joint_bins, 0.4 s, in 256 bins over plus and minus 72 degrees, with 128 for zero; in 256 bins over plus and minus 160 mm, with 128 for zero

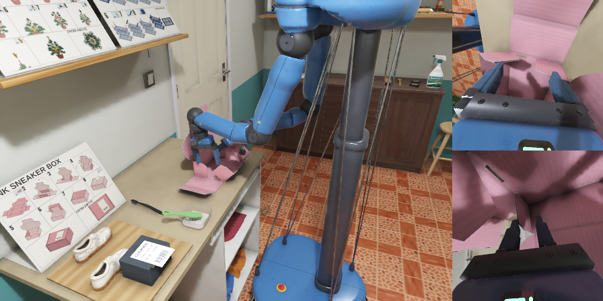R joints -36 -5 90 -42 -63 67, 490 -81 78, 68 -25 -69, 33 95 -2, 34. L joints -12 14 84 5 -107 -77, 471 111 103, -18 -5 -98, 98 -1 -18, 94. Torso joints 795. Base. Camera -153 1226 807, 38 -80 -46, -91 -41 -3

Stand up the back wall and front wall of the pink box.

131 112 155 148 128 103 103 128 128 128 128 128 128 255 128 128 128 128
